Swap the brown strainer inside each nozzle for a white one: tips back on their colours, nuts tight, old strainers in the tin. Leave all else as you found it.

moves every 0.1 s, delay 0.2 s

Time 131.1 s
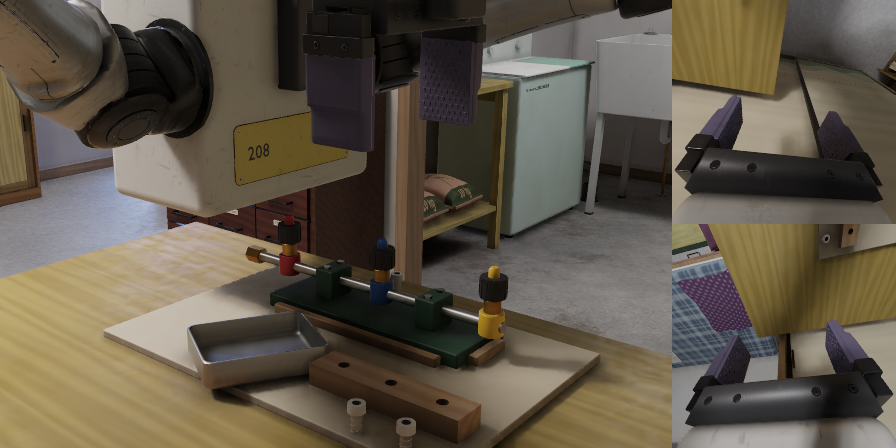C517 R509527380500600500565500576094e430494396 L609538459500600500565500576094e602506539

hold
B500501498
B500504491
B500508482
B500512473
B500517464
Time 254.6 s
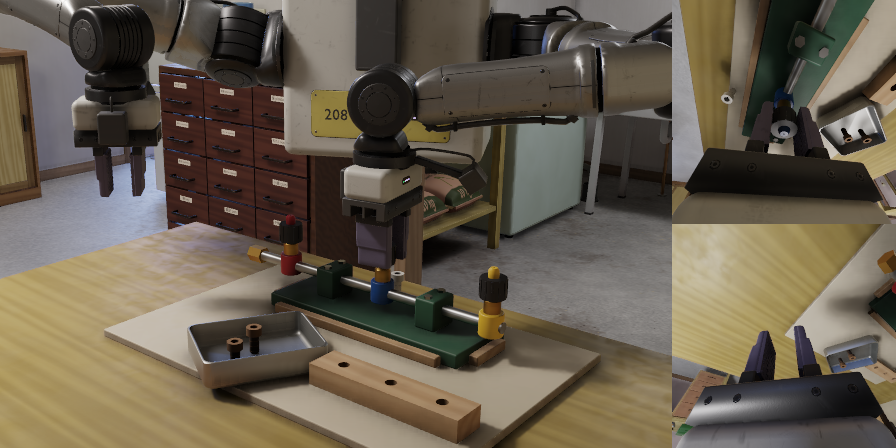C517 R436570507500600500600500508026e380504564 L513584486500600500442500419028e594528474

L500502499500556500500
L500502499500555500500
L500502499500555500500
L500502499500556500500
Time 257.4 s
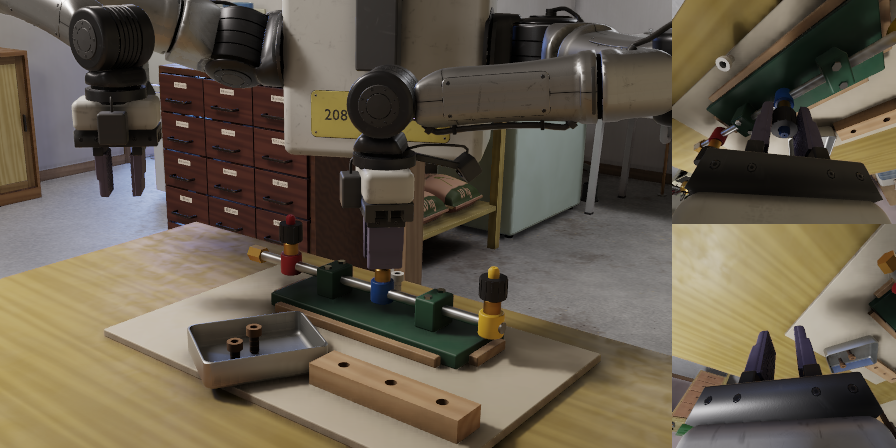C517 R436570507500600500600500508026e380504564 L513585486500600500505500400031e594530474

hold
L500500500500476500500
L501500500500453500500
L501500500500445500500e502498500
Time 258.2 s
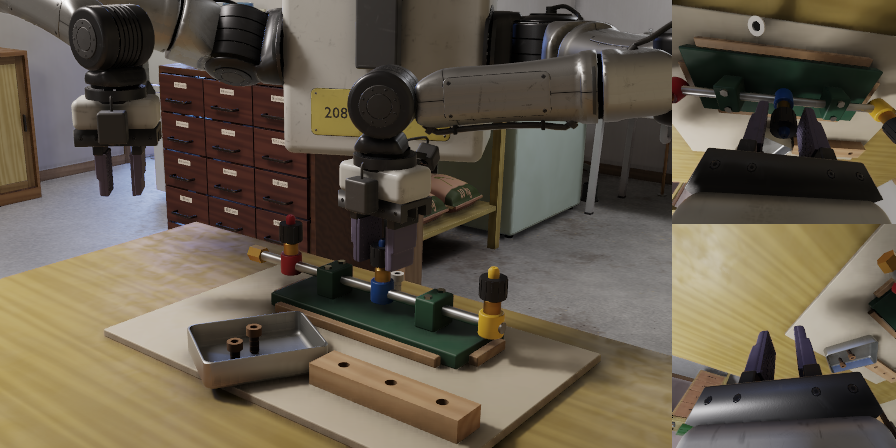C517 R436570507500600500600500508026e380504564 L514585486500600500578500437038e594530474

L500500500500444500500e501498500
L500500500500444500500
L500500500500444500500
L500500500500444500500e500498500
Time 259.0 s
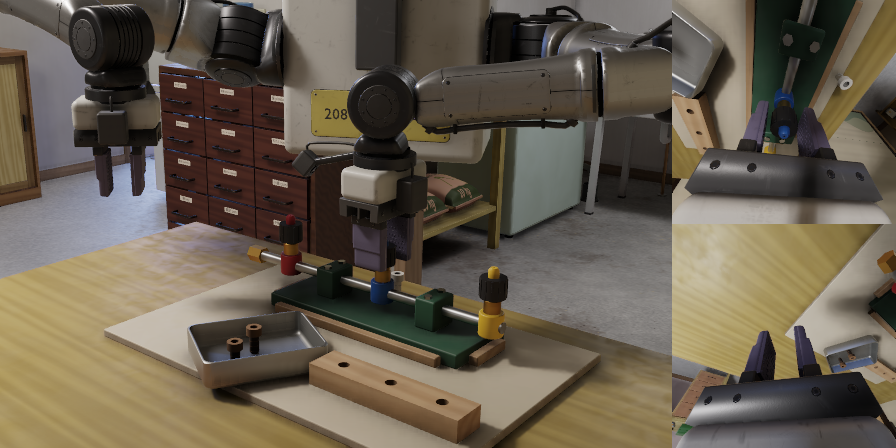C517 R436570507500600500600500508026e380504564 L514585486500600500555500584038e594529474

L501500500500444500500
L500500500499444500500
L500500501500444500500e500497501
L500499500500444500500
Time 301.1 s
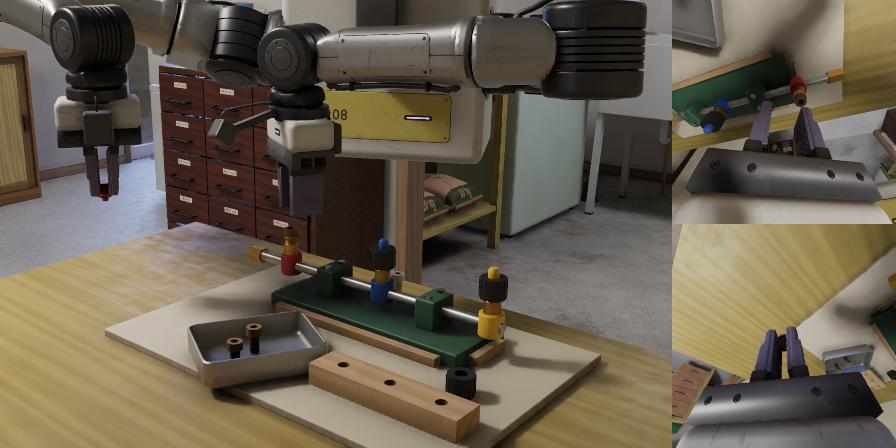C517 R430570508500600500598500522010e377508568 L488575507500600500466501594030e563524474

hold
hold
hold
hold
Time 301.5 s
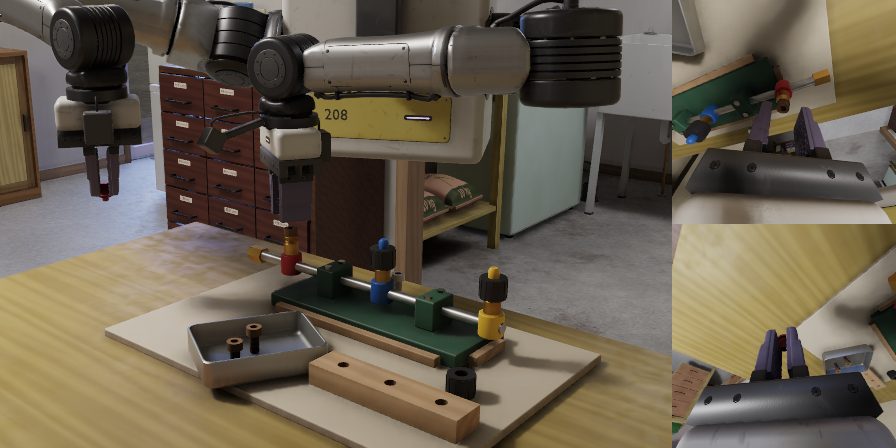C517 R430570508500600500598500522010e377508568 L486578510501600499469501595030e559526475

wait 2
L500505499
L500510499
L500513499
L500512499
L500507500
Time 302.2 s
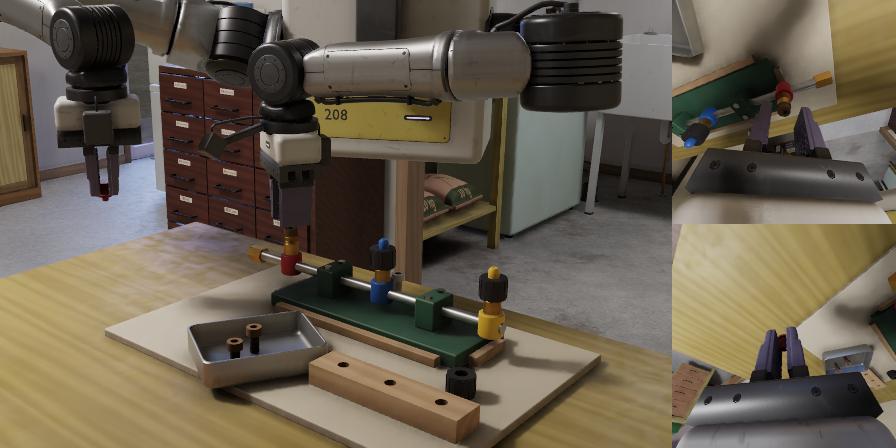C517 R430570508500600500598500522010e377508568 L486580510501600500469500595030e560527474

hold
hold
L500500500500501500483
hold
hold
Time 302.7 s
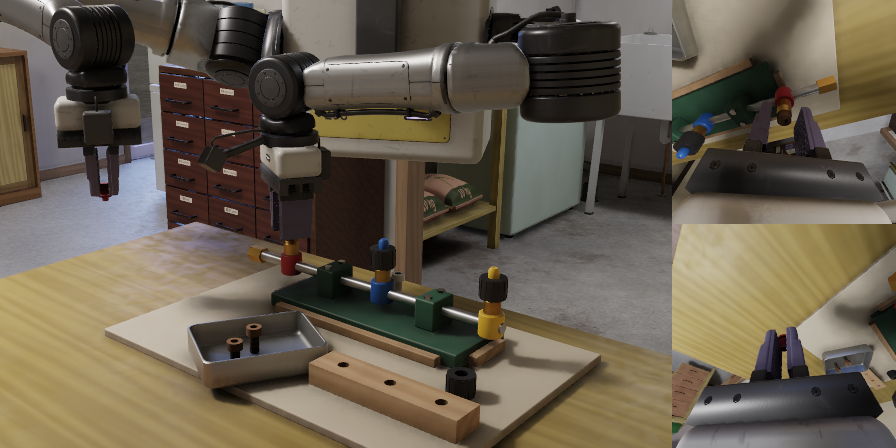C517 R430570508500600500598500522010e377508568 L486584510500600500469500595030e559529474

hold
hold
hold
hold
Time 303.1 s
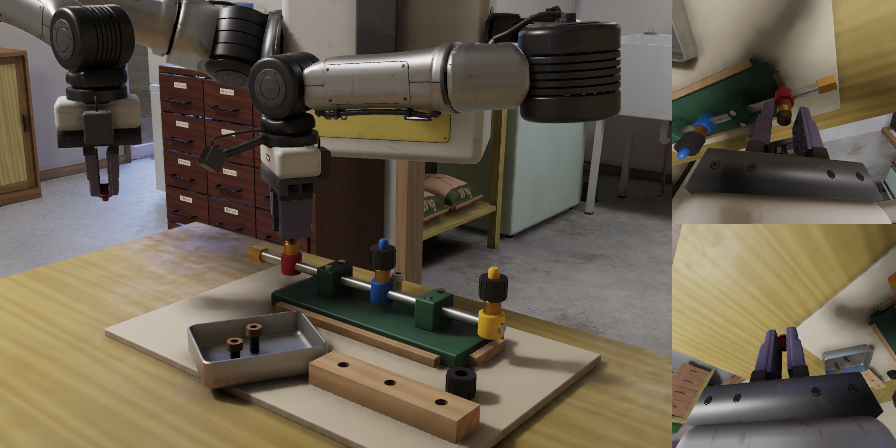C517 R430570508500600500598500522010e377508568 L486584510500600500470500595022e559529474

hold
L500496500
L500491500
L500484500
L500481498
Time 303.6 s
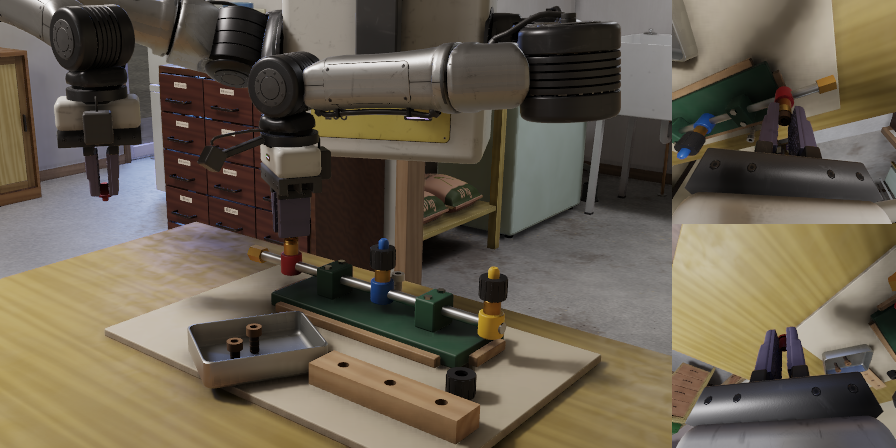C517 R430570508500600500598500522010e377508568 L486583510500600500470500595016e559529474

L500483487500502500500
L500490475500504500500
L501498462500507500500
L501504452500508500500
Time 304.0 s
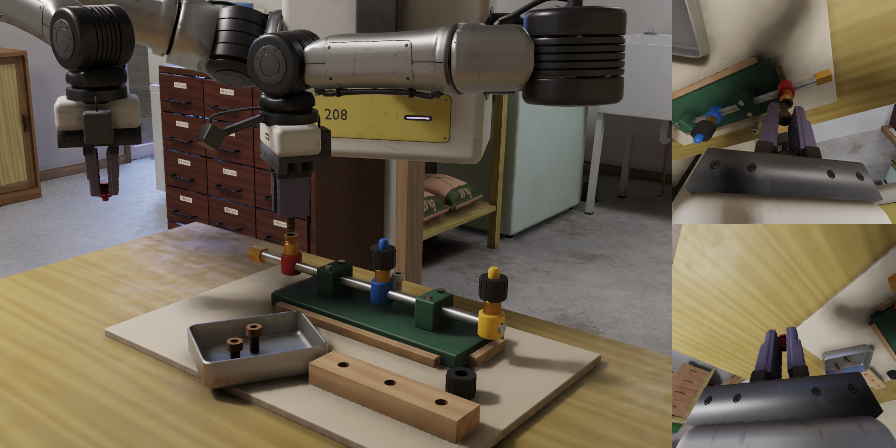C517 R430570508500600500598500522010e377508568 L486576508500600500471500596016e561525474

L501507448500509500500
L501508448500509500500e509504499
L501508448500509500500
L501509448500509501500
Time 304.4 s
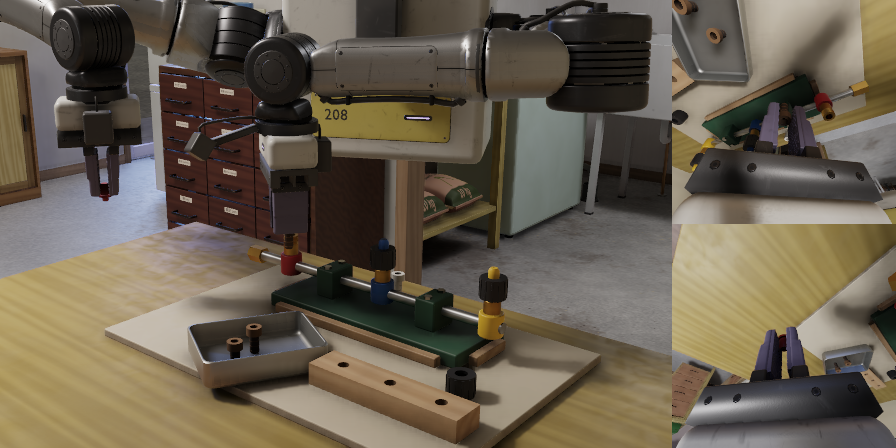C517 R430570508500600500598500522010e377508568 L487577489500600500482500598016e567527473

L501511453499509500500
L501513459499508500500
L500514474500505500500
L500513488
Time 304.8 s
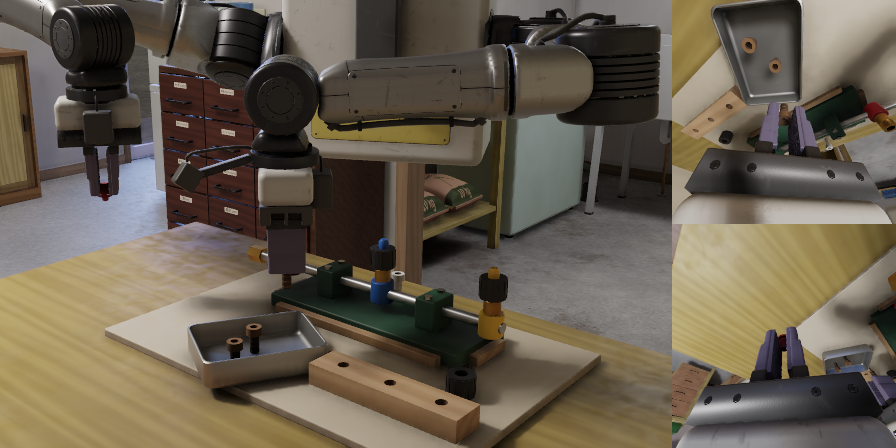C517 R430570508500600500598500522010e377508568 L487581467500600500496500600016e568530473

R500500500 L499508497499501500500
hold
hold
hold
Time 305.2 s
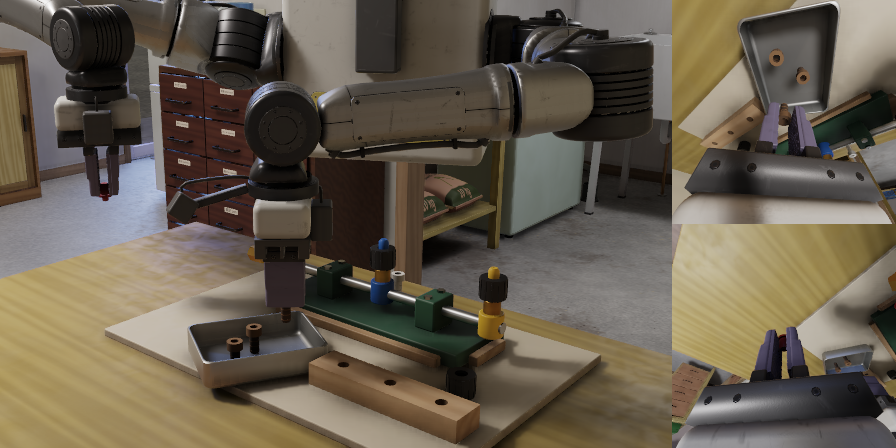C517 R430570508500600500598500522010e377508568 L487586459500600500501500600016e567533473

hold
L499505500
L498512500
L498520501
L499523501
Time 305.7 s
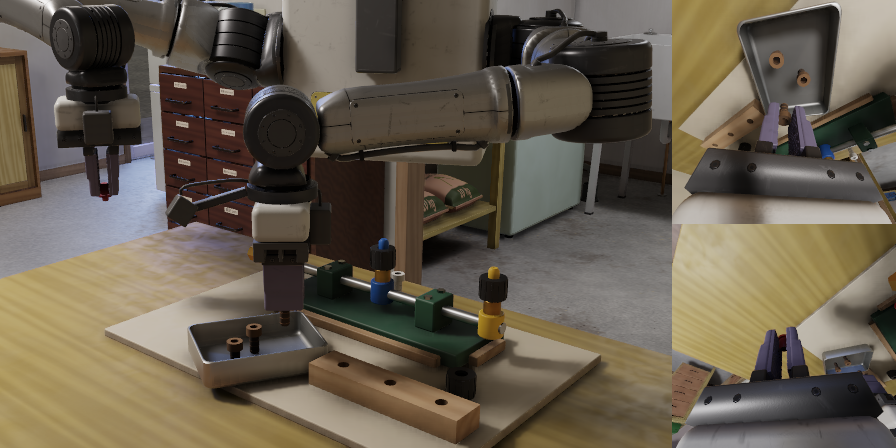C517 R430570508500600500598500522010e377508568 L487588459500600500501500600016e567534473

L500519500
L500512500500500500509
hold
L500502500
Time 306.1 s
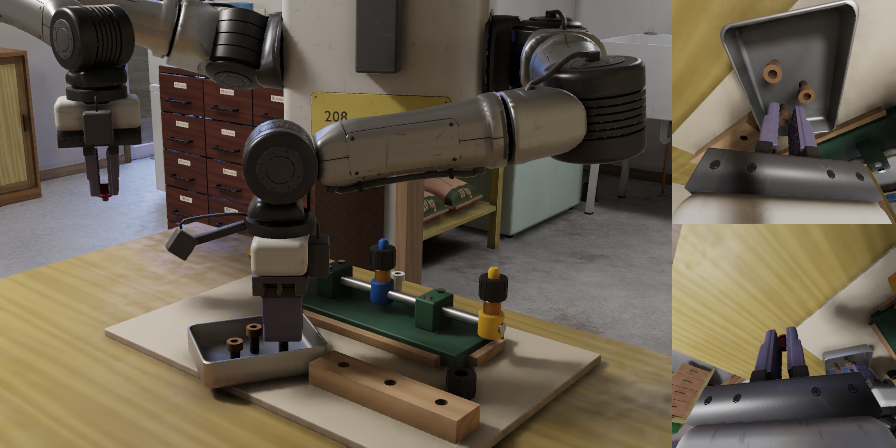C517 R430570508500600500598500522010e377508568 L486596460500600500501500600016e566538473

hold
hold
hold
hold
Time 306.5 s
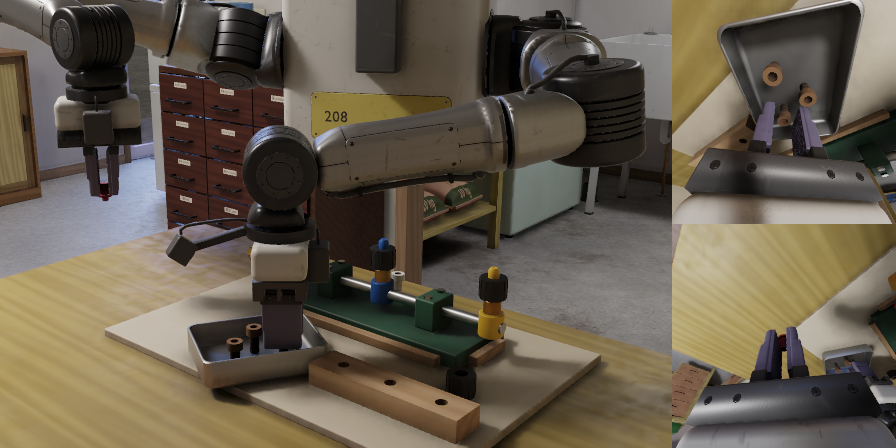C517 R430570508500600500598500522010e377508568 L486597460500600500501500600025e566539473

hold
hold
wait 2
L500493500
L500484501500501500505
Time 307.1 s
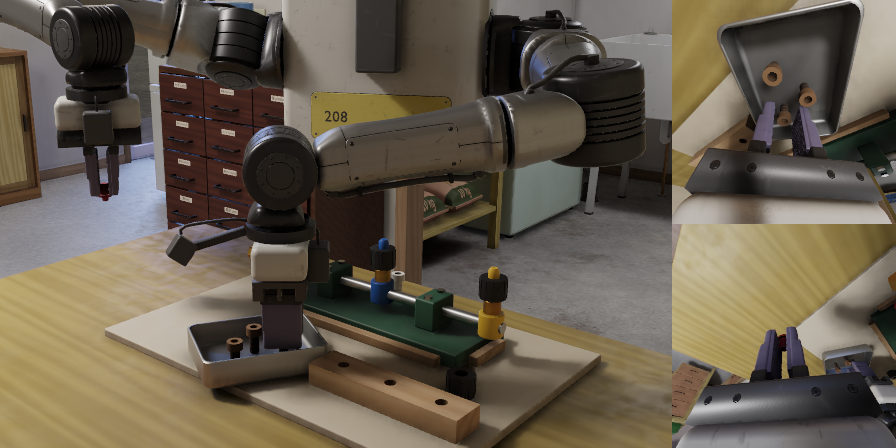C517 R430570508500600500598500522010e377508568 L486597460500600500501500600025e566539473

L503472504500505500500
L508464511500509500500
L515463522500511500500
L522469531500512500500
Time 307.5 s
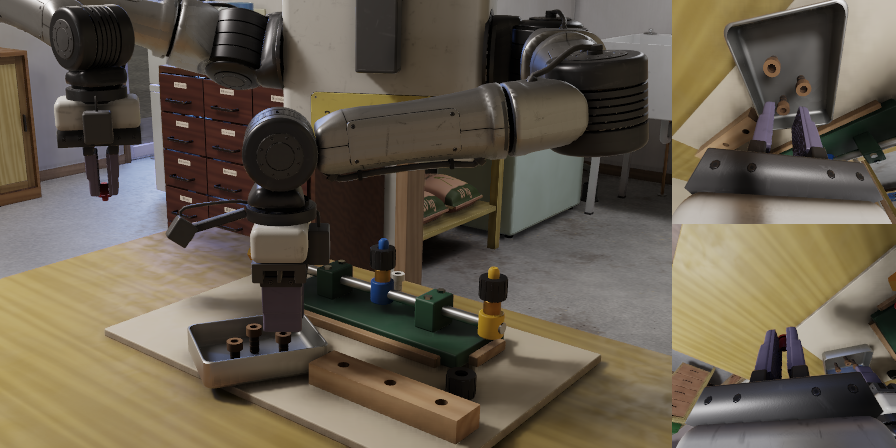C517 R430570508500600500598500522010e377508568 L487590460500600500504500600025e567536473

L526478538501512500500
L528486541501512500500
L530489543500513500500e527491502
L530490543500513500500e524490503
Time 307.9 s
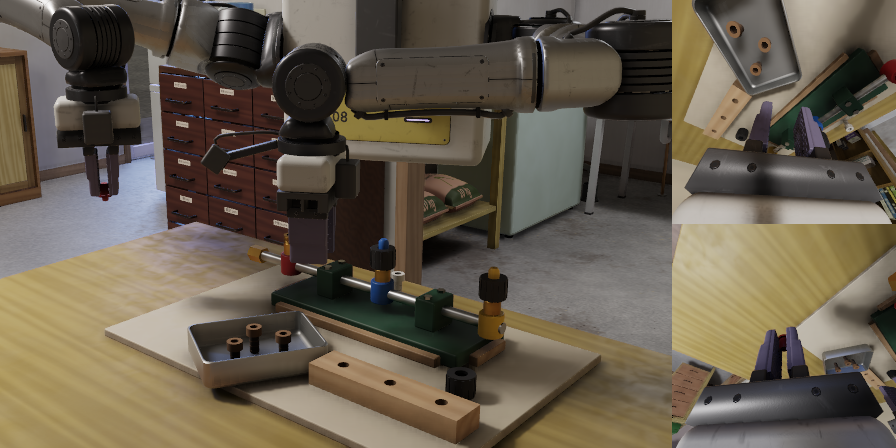C517 R430570508500600500598500522010e377508568 L495577473500600499521501598030e577528473

L530493543501512500500e524493503
L530499543501512499500e520497503
L527511540501513499500
L524524535501513499500
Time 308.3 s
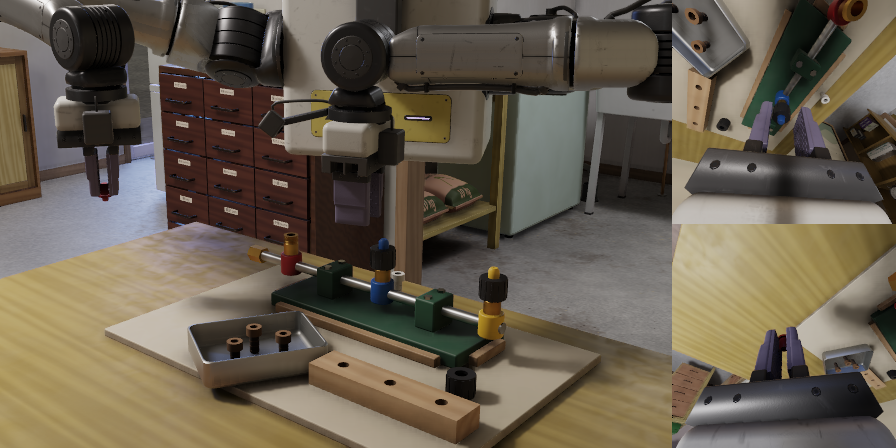C517 R430570508500600500598500522010e377508568 L508573491499600499539501592030e588525474

L516535524501512500500
L509540514501510500500
L504533506500507500500
L501520502500504500500
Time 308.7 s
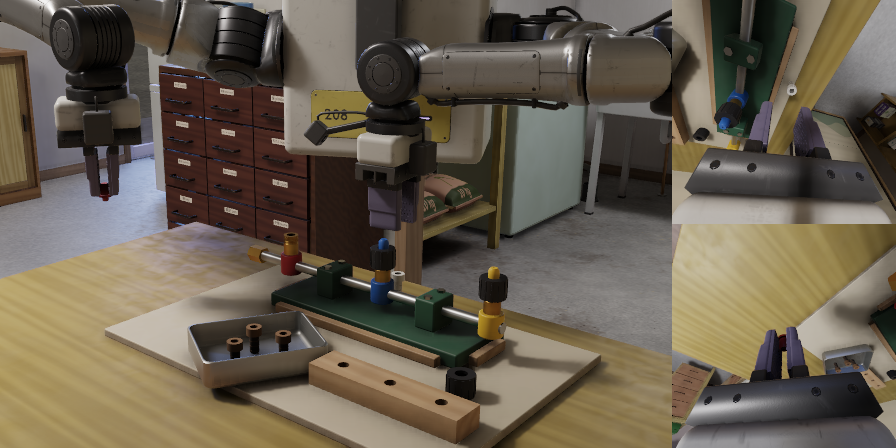C517 R430570508500600500598500522010e377508568 L518581505500600500556500583030e594530474

L500509500
hold
hold
L500500499
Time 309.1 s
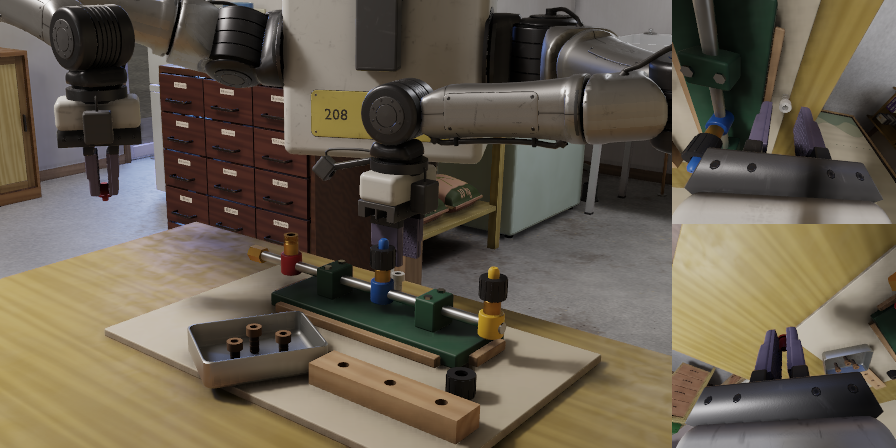C517 R430570508500600500598500522010e377508568 L519591507500600500561500579030e594537474

hold
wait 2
L501506500
L502512501
L501515501
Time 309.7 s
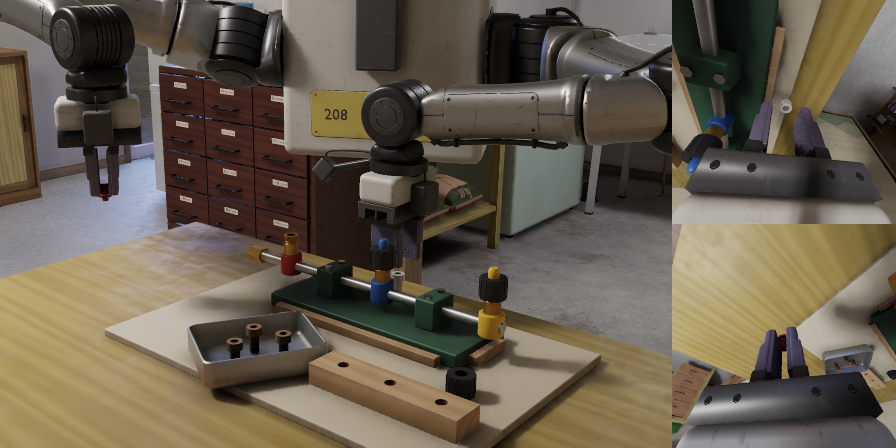C517 R430570508500600500598500522010e377508568 L519592507500600500561500579030e594537474

L500514501e499507500
L500508500e499502500
hold
hold
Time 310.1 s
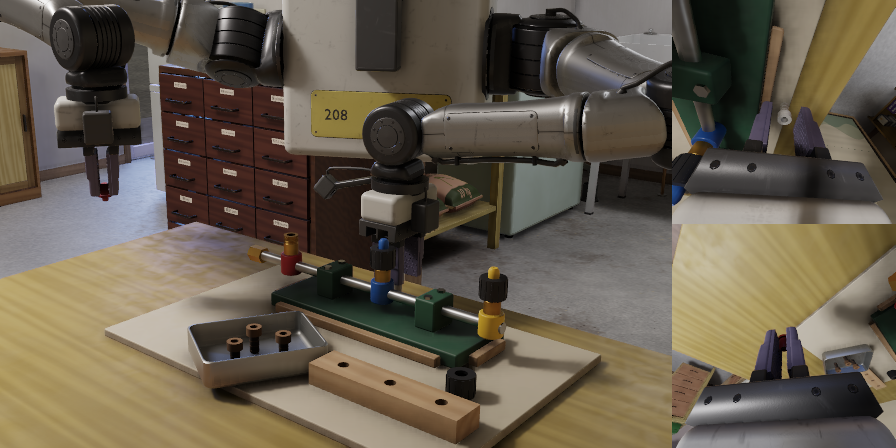C517 R430570508500600500598500522010e377508568 L520598507500600500561500579030e594540474

L500500500500500500484
hold
hold
hold
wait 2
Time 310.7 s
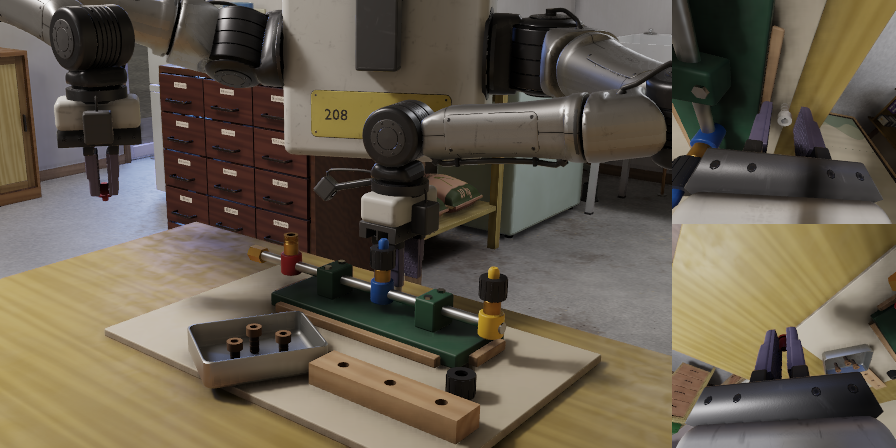C517 R430570508500600500598500522010e377508568 L520598507500600500561500579028e594540474

hold
hold
L499494500500499500500
L496486500500497500500
L485479501500491500500
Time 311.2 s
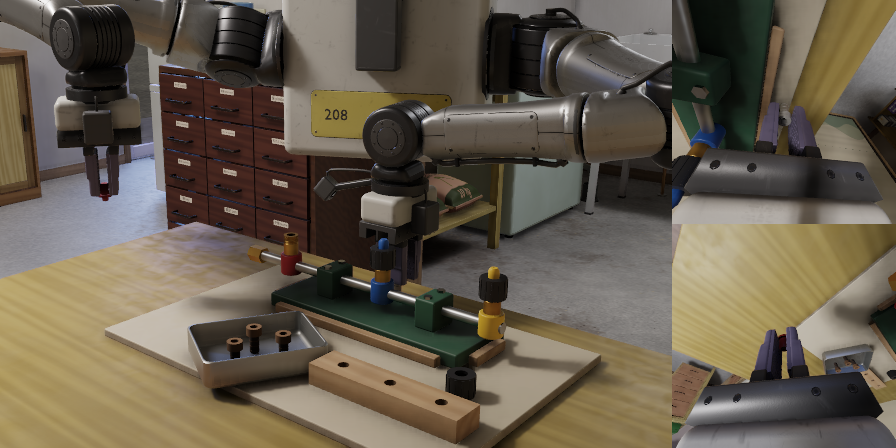C517 R430570508500600500598500522010e377508568 L520598507500600500561500579016e594540474

L474475503500485500500
L466474503500483500500
L463475503500482500500
L462476503500482500500e462482499
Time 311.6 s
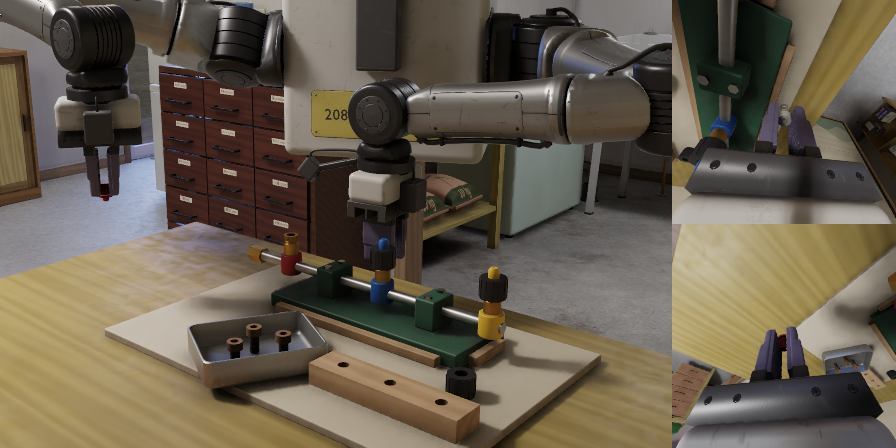C517 R430570508500600500598500522010e377508568 L514590507500600500551500586016e588536473

L463477503500482500500
L464479503500482500500
L466483504500484500500
L475492503500489501500
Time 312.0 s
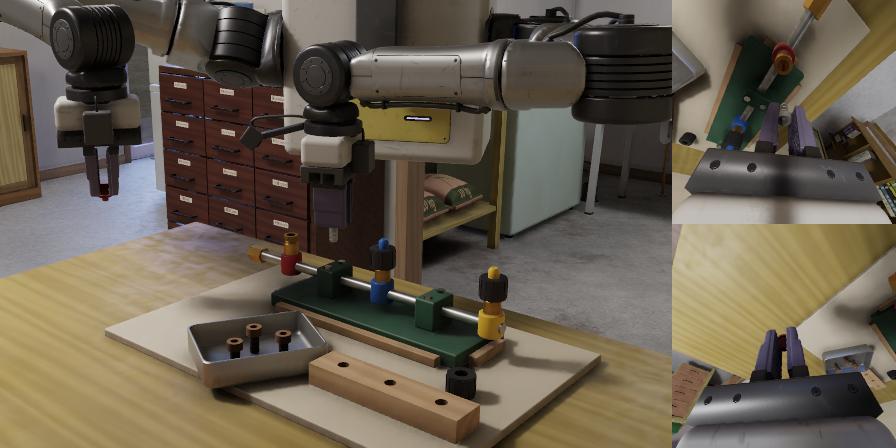C517 R430570508500600500598500522010e377508568 L498579509500600500526500597016e571529473

L486501501500494501500
L495504500500497500500
hold
hold
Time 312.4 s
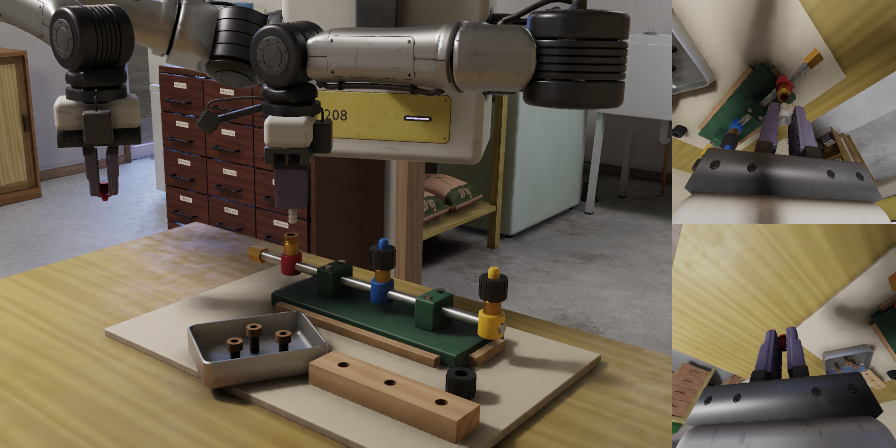C517 R430570508500600500598500522010e377508568 L487575510500600500508500600016e560526474

hold
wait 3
L500505500
L500511500
L500514500
